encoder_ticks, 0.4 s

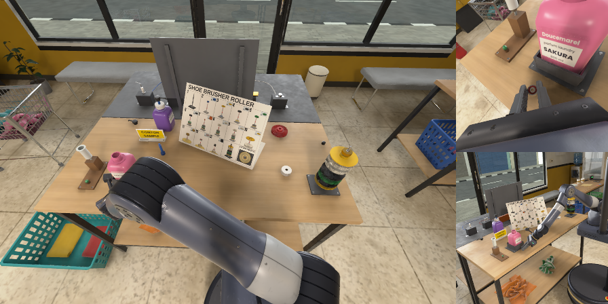R joints -69 67 67 92 -16 103, 366 635 34, 50 55 -67, 74 -67 0, 21. Torso joints 511. Base. Head 2 50. Camera 18 159 733, 65 2 -76, 4 -100 0
1261,2808,2806,3090,1869,3222,21,511,0,0,2048,2075,2612

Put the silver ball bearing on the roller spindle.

1298,2634,3006,3043,1877,3261,11,511,0,0,2048,2075,2612
